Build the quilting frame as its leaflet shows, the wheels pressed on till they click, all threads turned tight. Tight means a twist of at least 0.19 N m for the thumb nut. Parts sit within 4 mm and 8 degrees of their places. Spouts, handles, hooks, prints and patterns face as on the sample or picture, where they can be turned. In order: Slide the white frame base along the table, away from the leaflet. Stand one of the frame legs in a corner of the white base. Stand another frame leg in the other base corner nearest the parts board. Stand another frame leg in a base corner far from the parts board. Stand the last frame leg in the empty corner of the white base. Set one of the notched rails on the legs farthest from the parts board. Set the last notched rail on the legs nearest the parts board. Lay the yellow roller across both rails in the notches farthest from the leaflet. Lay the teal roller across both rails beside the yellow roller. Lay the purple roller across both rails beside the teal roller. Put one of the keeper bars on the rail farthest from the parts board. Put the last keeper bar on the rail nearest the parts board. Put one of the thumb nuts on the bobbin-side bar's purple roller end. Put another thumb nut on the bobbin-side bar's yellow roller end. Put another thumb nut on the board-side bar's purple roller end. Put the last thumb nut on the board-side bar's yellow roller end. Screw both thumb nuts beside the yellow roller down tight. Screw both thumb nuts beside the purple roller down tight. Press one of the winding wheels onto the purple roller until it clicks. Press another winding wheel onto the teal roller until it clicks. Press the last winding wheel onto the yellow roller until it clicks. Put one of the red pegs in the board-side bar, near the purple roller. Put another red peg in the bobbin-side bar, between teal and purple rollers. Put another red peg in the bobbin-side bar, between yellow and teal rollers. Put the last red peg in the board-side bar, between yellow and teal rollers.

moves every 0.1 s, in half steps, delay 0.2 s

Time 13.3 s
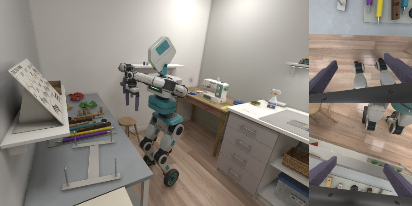C520 R446618619500600500564500423128e420563689 L465620545500600500436500577128e531560510

hold
B500500503
B501500512
B502500523
B503500535
L501500498 B503500545
R501500498 B504500554
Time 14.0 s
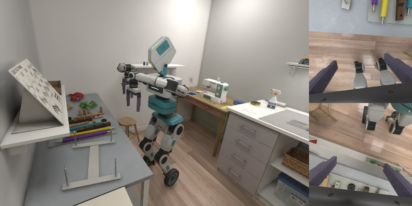C520 R446618614500600500567500426128e418563684 L469620542500600500432500574128e535560510

B505500562
L501500498 B505501569
R499500497 B505501573
B505500575
B506500576
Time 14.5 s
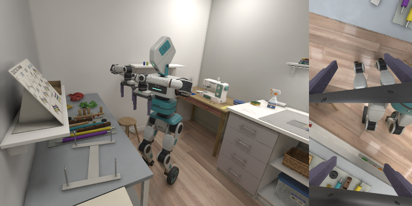C520 R450618591500600500583500444128e407563655 L489620526500600500417500556128e559560510

B506500576
B506501574
B505501569
B504500563
R499500502 B504500555
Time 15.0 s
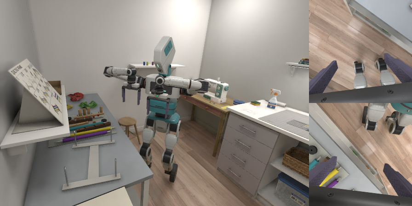C520 R462618565500600500595500469128e403563613 L519620514500600500405500530128e590560519

L499500502 B504500546
B503500536
B501500526
R499500502 L497500501 B501500514
R498500503 B503500504
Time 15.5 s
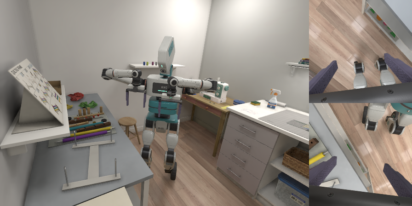C520 R473618551500600500599500487128e407563585 L538620511500600500401500513128e610560530

B511500499
B522500499
B535500500
B546500500
B554500499
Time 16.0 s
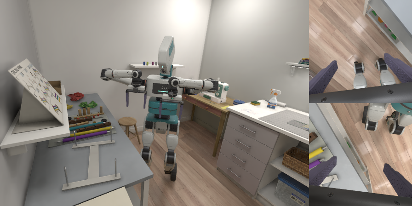C520 R473618544500600500599500489128e407563578 L539620505500600500401500511128e611560527

B559500499
B562500499
B562500499
B560500499
B555500499
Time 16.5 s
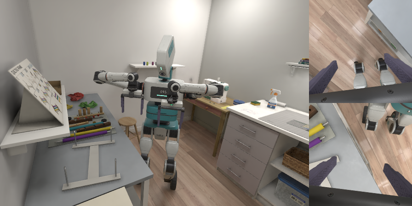C520 R469618513500600500599500488128e403563549 L535620473500600500401500511128e607560497

B547500499
B537500499
B526500500
B513500500
B503500497
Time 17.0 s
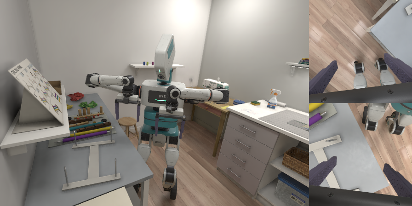C520 R466618487500600500599500488128e400563521 L531620447500600500401500512128e603560468

B500500489
L499498502 B501500477
B503500465
B504500454
L497500501 B505500444
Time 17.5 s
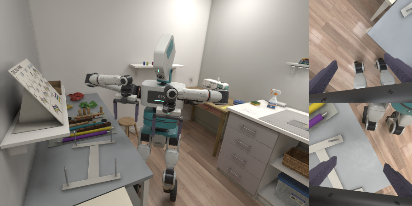C520 R463618488500600500599500483128e398563522 L526620445500600500401500517128e600560462

R499500502 B506500437
B506499431
B506499427
L499500502 B506500425
B506500425
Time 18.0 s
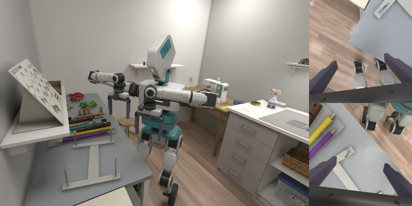C520 R448618502500600500592500461128e393563548 L499620445500600500408500539128e577560446

B505500426
B505499430
B505499437
B504500445
B503500454
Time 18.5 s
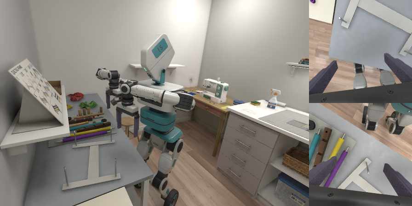C520 R435618523500600500577500437128e396563583 L469620455500600500422500563128e543560433

L503498499 B503500464
B502500475
L501500498 B501500488
R501498498
L501500498
